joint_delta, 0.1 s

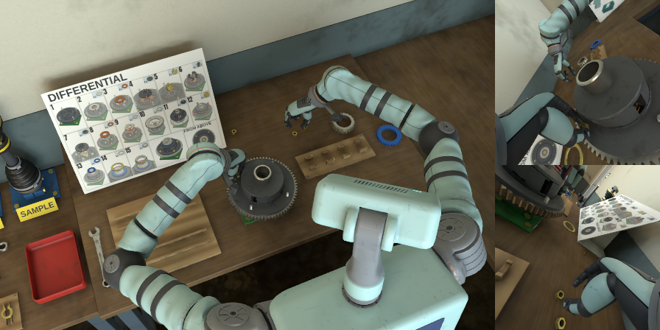R joints 77 50 -54 72 118 -72 -17, 638 -155 45, 0 0 -100, 41 91 0, 14, tips 12 21 104, 13 57 106, 5 37 62. L joints 68 49 -41 110 95 -86 36, 523 73 97, 0 0 -100, -57 82 0, 3, tips 14 -29 104, 13 -50 105, 6 -38 53. Torso joints 165. Base. Camera -86 269 1180, 49 -18 -85, -37 -93 -1

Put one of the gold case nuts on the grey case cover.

R500500500499500500500501t500500501i500501500m500500500 L500499499499499500500503t500501500i500497500m500500500 B500500500
